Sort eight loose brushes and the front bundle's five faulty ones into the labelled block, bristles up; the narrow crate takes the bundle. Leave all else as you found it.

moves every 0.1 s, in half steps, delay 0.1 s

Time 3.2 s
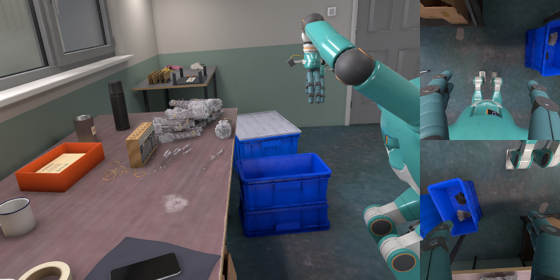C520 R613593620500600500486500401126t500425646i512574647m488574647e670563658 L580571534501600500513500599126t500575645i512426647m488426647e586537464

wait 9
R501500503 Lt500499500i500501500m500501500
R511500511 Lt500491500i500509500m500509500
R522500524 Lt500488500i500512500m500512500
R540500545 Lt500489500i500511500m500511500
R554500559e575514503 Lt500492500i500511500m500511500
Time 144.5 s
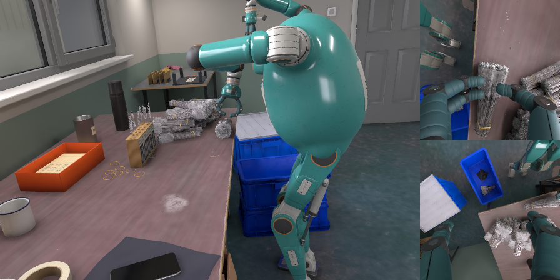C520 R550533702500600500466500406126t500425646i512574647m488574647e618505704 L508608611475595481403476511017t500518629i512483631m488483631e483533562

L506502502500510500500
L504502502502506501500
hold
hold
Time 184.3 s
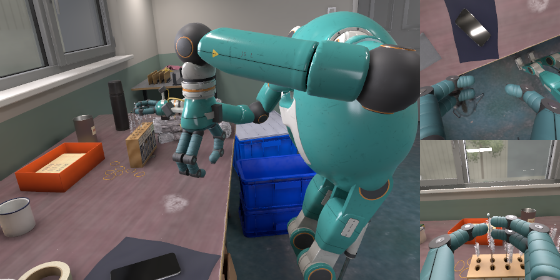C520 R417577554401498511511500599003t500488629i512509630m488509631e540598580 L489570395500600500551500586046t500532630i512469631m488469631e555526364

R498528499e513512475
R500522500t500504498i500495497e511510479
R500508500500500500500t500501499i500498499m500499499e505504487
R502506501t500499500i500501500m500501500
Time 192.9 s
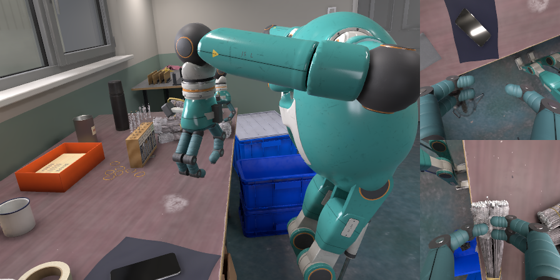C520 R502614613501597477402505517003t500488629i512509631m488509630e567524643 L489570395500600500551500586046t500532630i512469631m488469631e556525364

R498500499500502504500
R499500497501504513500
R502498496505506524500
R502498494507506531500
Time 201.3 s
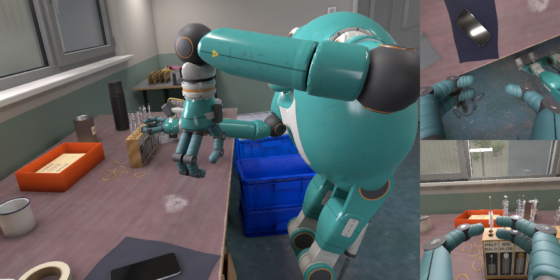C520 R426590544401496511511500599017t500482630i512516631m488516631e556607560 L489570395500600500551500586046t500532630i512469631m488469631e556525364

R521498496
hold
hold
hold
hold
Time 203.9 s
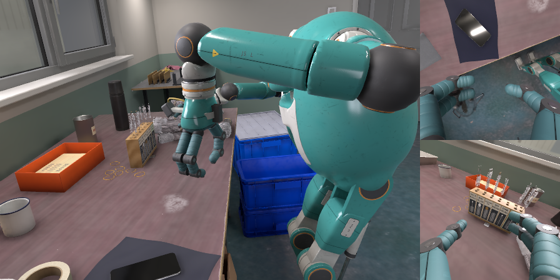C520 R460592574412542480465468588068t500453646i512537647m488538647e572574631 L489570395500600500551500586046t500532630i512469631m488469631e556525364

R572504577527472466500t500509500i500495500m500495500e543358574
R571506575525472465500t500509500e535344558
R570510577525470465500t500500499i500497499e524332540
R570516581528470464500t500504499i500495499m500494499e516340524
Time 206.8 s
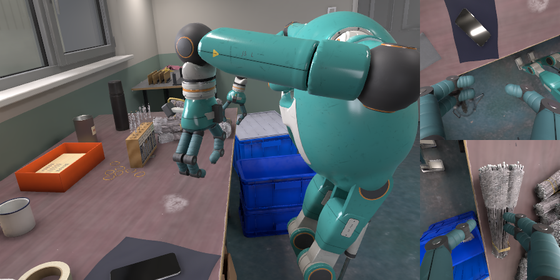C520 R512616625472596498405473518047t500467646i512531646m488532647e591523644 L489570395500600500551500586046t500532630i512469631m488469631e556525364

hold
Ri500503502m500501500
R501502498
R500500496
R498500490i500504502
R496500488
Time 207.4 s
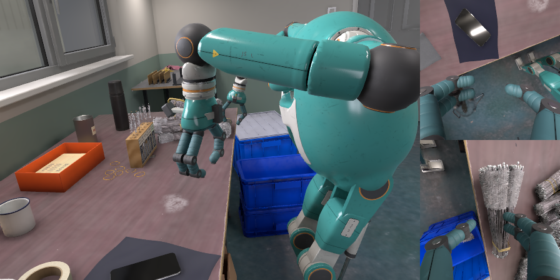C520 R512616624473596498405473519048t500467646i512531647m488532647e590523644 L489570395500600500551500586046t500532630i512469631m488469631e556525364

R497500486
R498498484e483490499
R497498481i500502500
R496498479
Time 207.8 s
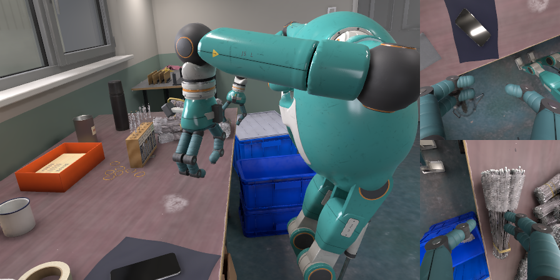C520 R511615622473596498405474519049t500467646i512533648m488532647e588522644 L489570395500600500551500586046t500532630i512469631m488469631e556525364

R496496479
R496496479i500501500
R496498479
R496498479
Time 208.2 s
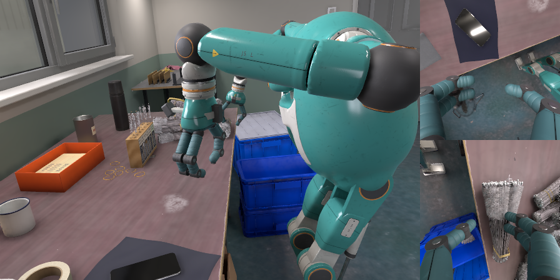C520 R510614617473596498405474519049t500467646i512533647m488532647e586521644 L489570395500600500551500586046t500532630i512469631m488469631e556525364

R496498479i500500499
R497496481i500499500
R496486488
R497478492i500499500
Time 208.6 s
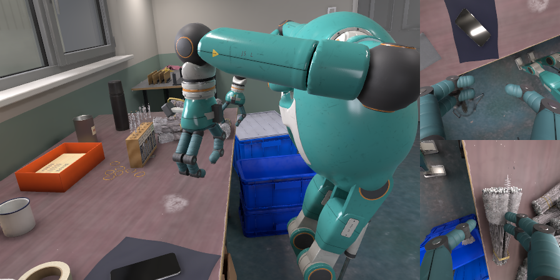C520 R510613613473596498405474519049t500467646i512533647m488532647e584520644 L489570395500600500551500586046t500532630i512469631m488469631e556525364

R494480489500498496500e476474496
R486486486499500491500i500499500e453460494
R483490484500500489500e450472495
R485494485501500487500t500505500i500495500m500495500e463506500
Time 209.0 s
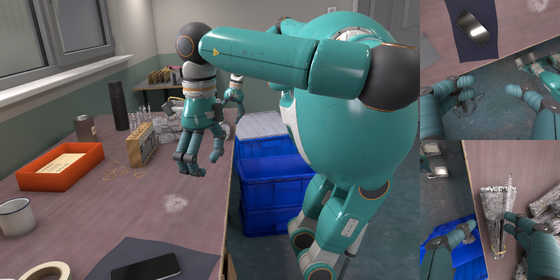C520 R508610611478597498404478519048t500467646i512532647m488532647e576515643 L489570395500600500551500586046t500532630i512469631m488469631e555525364

R478488480501500487500t500512500i500488500m500488500e481554509
R478492476502500486500t500512500i500488500m500488500e481594509 Le502500501
R474496468501498483500t500503499i500497499m500498499e467604501
R471492466501498483500t500506498i500494498m500495498e455590494
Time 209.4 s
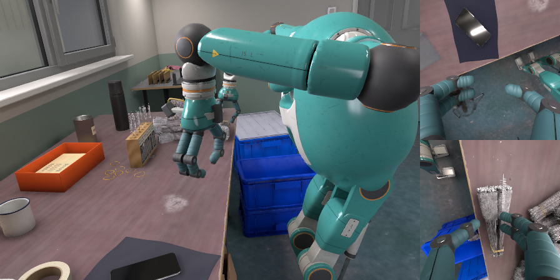C520 R504608606487599500403488518028t500477646i512522647m488522647e571530644 L489570395500600500551500586046t500532630i512469631m488469631e556524364

R474496468501498483500t500510497i500492498m500492498e446572489 Le498510499
R477494473502500486500t500512497i500491498m500490498
R483492482501500492500t500499501i500501501m500501501
Ri500503502m500503502
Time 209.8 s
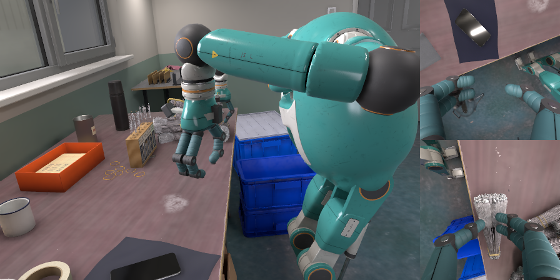C520 R499606600499600500402499518012t500486643i512515645m488515645e561542641 L489570395500600500551500586046t500532630i512469631m488469631e555526364

hold
Rm500501501
Rt500499501
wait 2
R508500506498498504500t500493500i500508500m500508500
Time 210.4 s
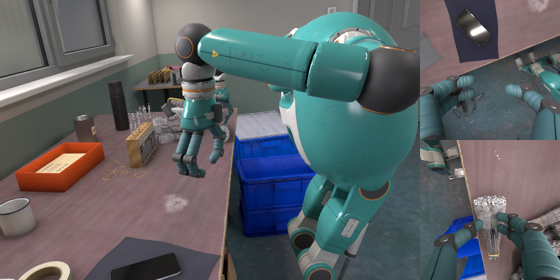C520 R499607600500600500402500518022t500479646i512519647m488519647e561542641 L489570395500600500551500586046t500532630i512469631m488469631e555526364

R517500511498498510500t500487500i500513500m500513500
R523500514497496514500
R524502514496496516500
R523510518498498516500
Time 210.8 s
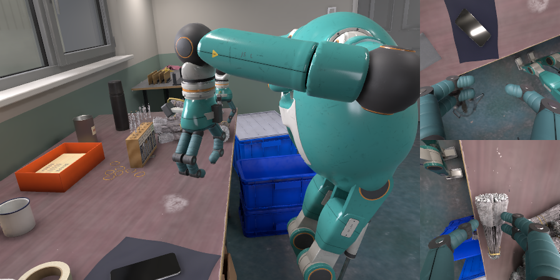C520 R502607602492600498401493515045t500468646i512530647m488530647e570533644 L489570395500600500551500586046t500532630i512469631m488469631e555526364

R519516521500500515500
R519518523500502515500
R517518522500500515500
R516518519498500514500
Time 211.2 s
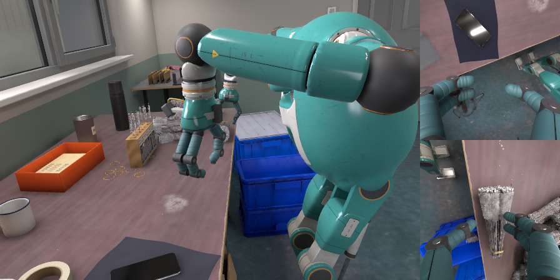C520 R506610607480598498403481516048t500467646i512532647m488532647e577523644 L489570395500600500551500586046t500532630i512469631m488469631e555526364

R514518514499500513500
R509518510
R503518503
hold
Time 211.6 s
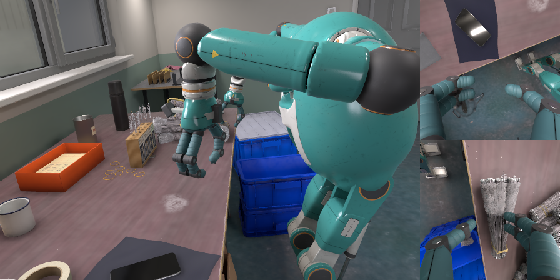C520 R508614609474596497405474515048t500467646i512532647m488532647e581524644 L489570395500600500551500586046t500532630i512469631m488469631e555526364

R501504498
hold
hold
Ri500501500 L501502509502502501500t500497500i500505500m500504500
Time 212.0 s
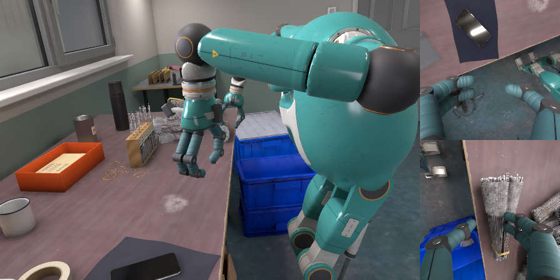C520 R508615609474596498405474516048t500467646i512532647m488532647e581524644 L489570395500600500551500586046t500532630i512469631m488469631e555526364

L500504515t500490500i500512500m500512500
L501506518504502502500t500489500i500512500m500512500
L501506524504504502500t500498499i500501499m500500499
L503510545507508503500t500497499i500501499m500500499
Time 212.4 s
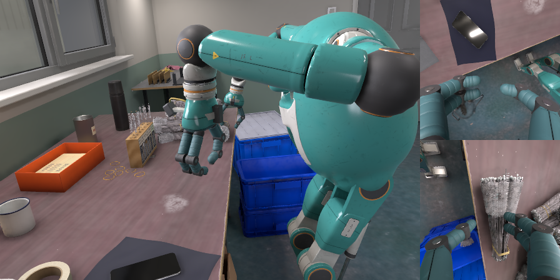C520 R508615609474596498405474516048t500467646i512532647m488532647e581524644 L489571399499600502553498585027t500523630i512479631m488479631e555527365

L502516568512510507500t500500499i500503500m500503500
L505524593516514509500t500498500m500504500
L505528608518518509500t500496500m500504500
L506530617520518510500t500499500i500501499m500501500
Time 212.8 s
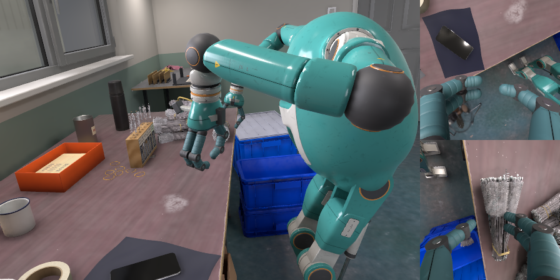C520 R508615609474596498405474516048t500467646i512532647m488532647e581524644 L490576418494599513562493578024t500522629i512481631m488480630e551535366

L506530617520518510500t500496499i500503498m500502499
L506530617521518511500t500501500i500501499m500501500
L506530617521518511500t500499499i500503499m500502499
L506530617520518510500t500499501i500499501m500501501
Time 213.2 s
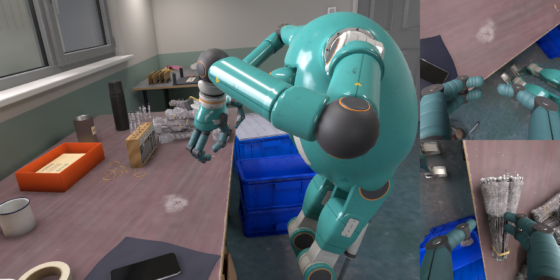C520 R508615609474596498405474516048t500467646i512532647m488532647e581524644 L490582444489595529573488568021t500520629i512483630m488482630e542548371

L506532617520518510500t500498500i500501500m500501500
L506530617521518511500t500500501i500499501m500499501
Ri500501500 L507530615521518511500t500500501i500499501m500500501
L506532617520518510500
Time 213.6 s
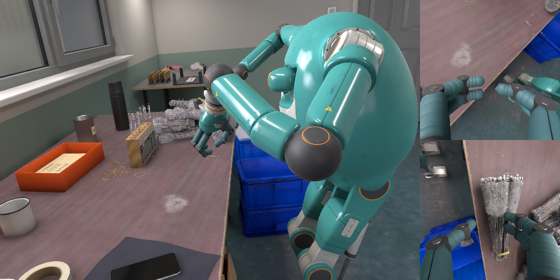C520 R508615609474596498405474515048t500467646i512532647m488532647e581524644 L491589469487589544582485555019t500519629i512483630m488482631e533562382

L504532616520518510500
L504530616520518510500
L505530614519518512500
L506530617521518513500
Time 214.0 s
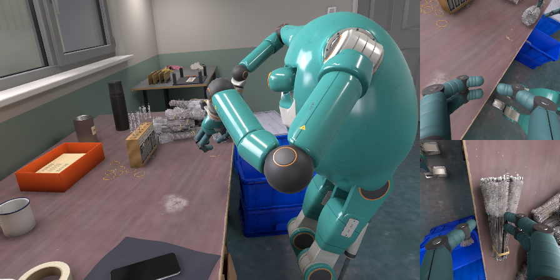C520 R508615609474596498405474515048t500467646i512532647m488532647e581524644 L492596495487580558590485541020t500519630i512483631m488482631e527574397

L506532617521518511500
L505532614520518510500
L504532616520518510500
L504532616520518510500
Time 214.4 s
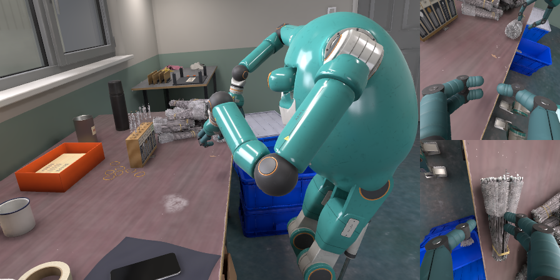C520 R508615609474596498405474515048t500467646i512532647m488532647e581524644 L493602521490570571596488526019t500519630i512483631m488482631e524585414

L504532616520518510500
L504532616519518512500
L502532616519518512500
L502532616520518510500
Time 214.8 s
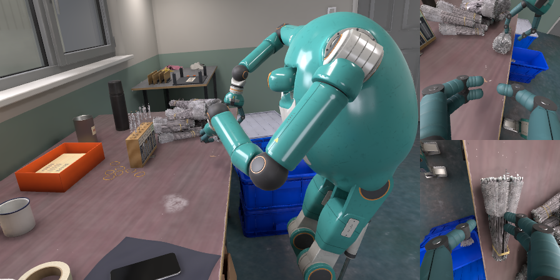C520 R508615609474596498405474515048t500467646i512532647m488532647e581524644 L494609547495558581599493510019t500519630i512483631m488482631e523590432

L503532614520516510500
L502534605518514509500
L504534595514512508500
L505532578509506504500
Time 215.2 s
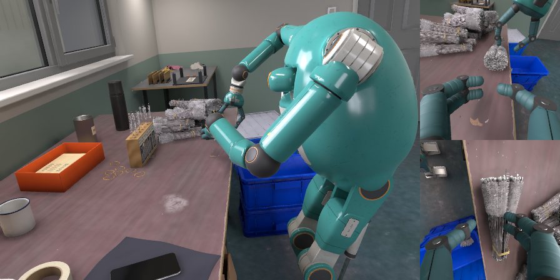C520 R508615609474596498405474515048t500467646i512532646m488532647e581524644 L495616571502548588600500498019t500519630i512483631m488482631e523590451

L505530562
L506530554
L505528550
L504520536
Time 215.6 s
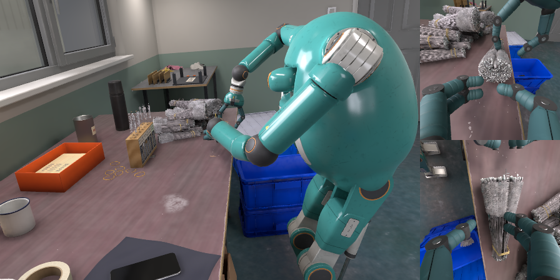C520 R508615609474596498405474515048t500467646i512532646m488532647e581524644 L496622584502546589600500497019t500519630i512483631m488482631e526589464

L503508523
L501502518
L502502516
hold
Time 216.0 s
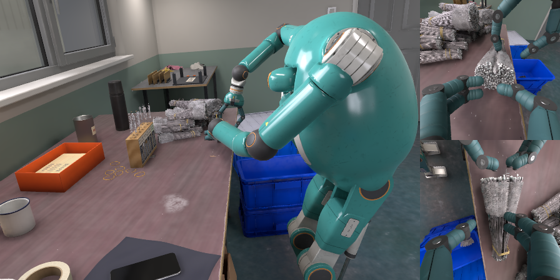C520 R508615609474596498405474515048t500467646i512532646m488532647e581524644 L497623588502546589600500498019t500519630i512483631m488482631e526587469

L499502502
hold
hold
R499502497 L500500504
R499502493 L501502509
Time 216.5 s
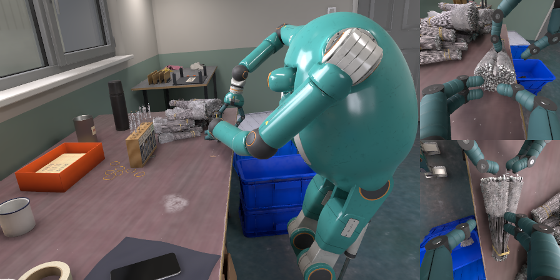C520 R508615609474596498405474516048t500467646i512532646m488532647e581524644 L497623589502546589600500498019t500519630i512483631m488482631e527587470

R498500490i500500501
R496500488
R497500486
R498498484
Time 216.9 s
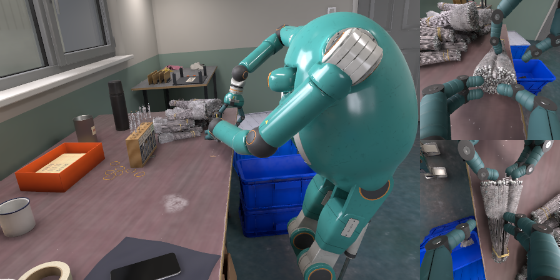C520 R508615607473596498405474516048t500467646i512531647m488532647e580526644 L497623590502546589600500498019t500519630i512483631m488482631e527587471

R498498484i500501500
R498500484
R497500486
R499498487500500500500i500501500
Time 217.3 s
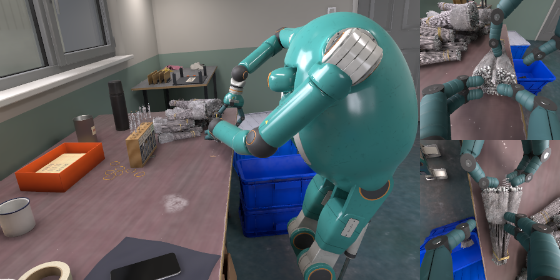C520 R507614604473596498405474516048t500467646i512532647m488532647e579529644 L497623590502546589600500498019t500519630i512483631m488482631e527587471

R499500491
hold
hold
hold
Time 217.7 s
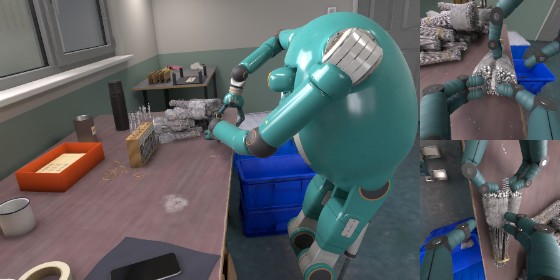C520 R507614602473596498405474516049t500467646i512533647m488532647e579530644 L497623590502546589600500498019t500519630i512483631m488482631e527587471

R499500493
R498498488
hold
R499500497i500499500
hold
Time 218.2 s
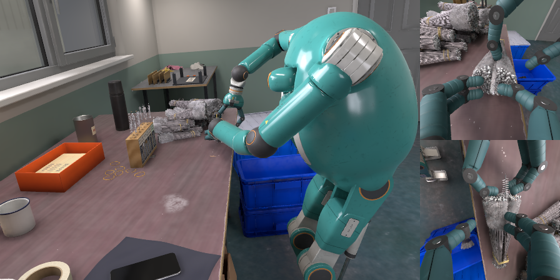C520 R507614601473596498405474516049t500467646i512533647m488532647e579531644 L497623590502546589600500498019t500519630i512483631m488482631e527587471

hold
R500494500 L499498482
R500486500 L494496461
R497482497501500498500 L490492440e488512439
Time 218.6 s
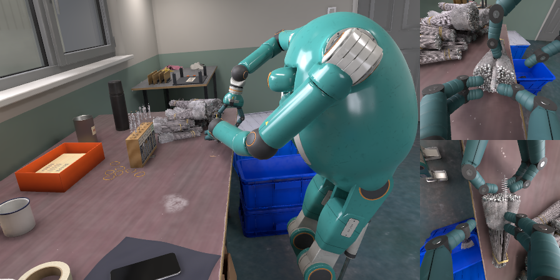C520 R507612601473596498405474516048t500467646i512532647m488532647e578529644 L497623586502546589600500498019t500519630i512483631m488482631e526588466

R494482493500500496500t500505500i500496500m500495500 L489486426e486510425
R483486482500500489500t500512500i500488500m500488500 L491482416
R474490470501500481500t500512500i500488500m500488500 L492478408
R464488457504500476500t500503499i500498499m500498499e422588485 L491472401
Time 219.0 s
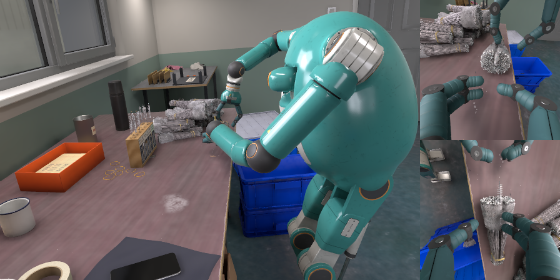C520 R504609597481598498403482516031t500476646i512524647m488524647e572535644 L495619568502546589600500498019t500519630i512483631m488482631e525591448

R459488448503500473500t500502500i500499500m500498500e404594471 L491468397
R462488452504498476500t500503500i500498500m500498500e405562467 L493466391
R473490465503498482500t500508498i500494499m500494499e426528474 L494464389500502500500
R485492483502500490500t500501500i500499500m500499500 L493464391
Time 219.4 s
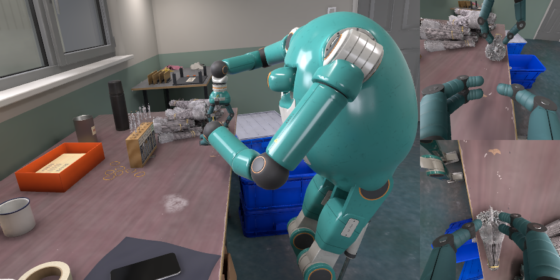C520 R497606588498600500401498515024t500480645i512521646m488521647e554548638 L493611544502546589600500498019t500519630i512482631m488482631e526590426

R496500494500500496500t500501500i500499500m500499500 L495470392
Rt500504499i500497499m500497499 L492464393
Rt500499500i500501500m500500501 L492468393
Ri500499500m500499500 L493472402
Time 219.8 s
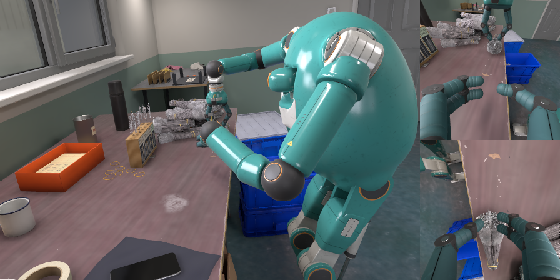C520 R497606587500600500401500515019t500483644i512519646m488518646e552549637 L492605521502546589600500498019t500519630i512482631m488482631e530585406

Rt500497501i500500501 L495476422
L497482445
L498490469
L498496484
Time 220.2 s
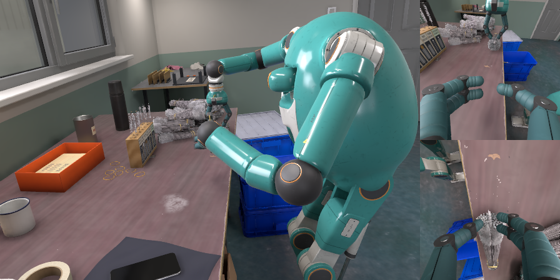C520 R497606587500600500401500515022t500480645i512519647m488519646e552549637 L492600508502546589600500497019t500519630i512482631m488482631e534581397

hold
hold
hold
hold
R502508501495500502500t500501500i500499500m500499500
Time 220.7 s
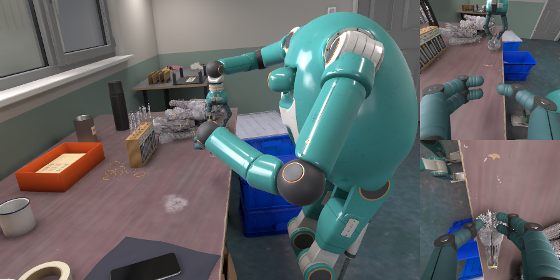C520 R497606587500600500401500515022t500480645i512519647m488519646e552549637 L492600507503546589600500497019t500519630i512482631m488482631e535581396

R502514501488498502500t500503499i500498499
R503518503485498500500t500500501i500499500m500501500
R503520503486498503500t500503499i500497499m500498499
R502524501490500502500t500500501i500500501m500499500
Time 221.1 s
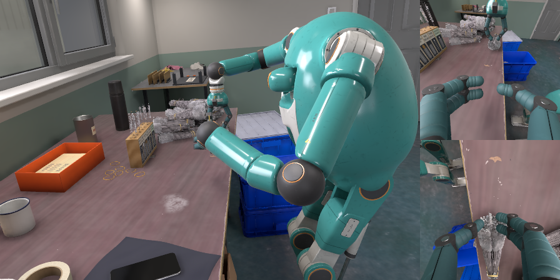C520 R497610587499600491401500513020t500481645i512518646m488518646e557549639 L492600507503546589600500497019t500519630i512482631m488482631e535581396

R501524498
R501514498m500500501
hold
hold
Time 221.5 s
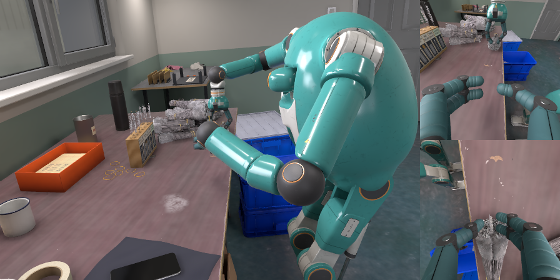C520 R497613587499599489401500514020t500481646i512518647m488518647e558551638 L492600507502546589600500497019t500519630i512482631m488482631e535581396

Rt500505500i500495500m500496500
Rt500506500i500494500m500495500
Rt500506500i500494500m500494500
Rt500506500i500493500m500494500
Rt500506500i500493500m500494500
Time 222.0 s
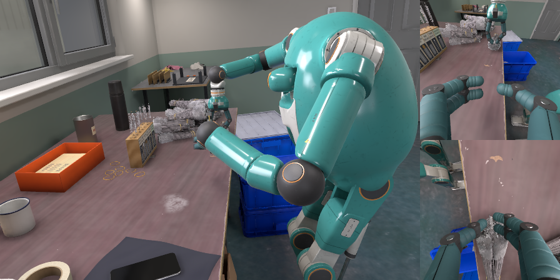C520 R497613587499599489401500514008t500487646i512512647m488512647e558551638 L492600507502546589600500497019t500519630i512482631m488482631e535581396

Rt500502499i500498499m500499499
Rt500506497i500496497m500496498
R500502500t500510495i500493496m500493497
Rt500512494i500491496m500491496
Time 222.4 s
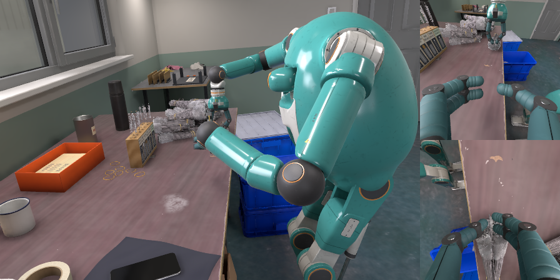C520 R497613587499599489401500514005t500489646i512511647m488512647e558551638 L492600507502546589600500497019t500519630i512482631m488482631e535581396

hold
hold
R499492487i500490496
R497482477
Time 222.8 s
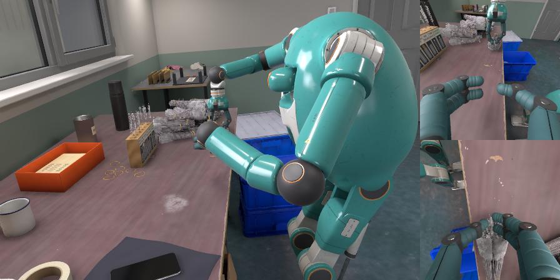C520 R497613586499599489401500514005t500489645i512511647m488511646e557551638 L492600507503546589600500497019t500519630i512482631m488482631e535581396

R493462480
R493446491499500502500
R484444496494508510500
R474448496486516518500
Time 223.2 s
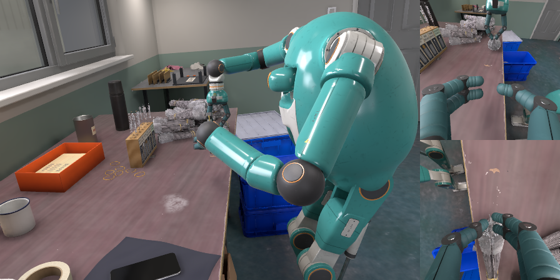C520 R495603583495599487401497516005t500489645i512511647m488511646e555548639 L492600507503546589600500497019t500519630i512482631m488482631e535581396

R462446493479524526500
R450438490475530535500
R442434489473532539500
R440432488471532538500
